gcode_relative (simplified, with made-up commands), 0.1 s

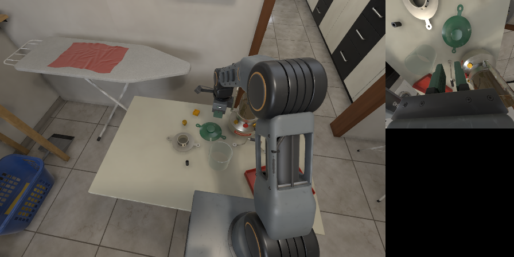R 519 140 208, 0 1 -100, 100 -9 0, 22. Base. Camera 10 177 812, 56 8 -83, 15 -99 0

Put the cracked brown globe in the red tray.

G91 G1 X8.2 Y-22.9 Z12.3
